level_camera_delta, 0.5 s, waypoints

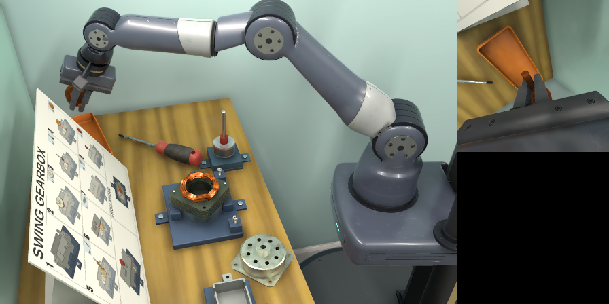R -359 654 977, -45 89 10, -88 -42 -22, 9. Base. Camera 791, -1 63 77, 100 1 0

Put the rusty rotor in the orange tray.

R484554513518490499491 B500500500
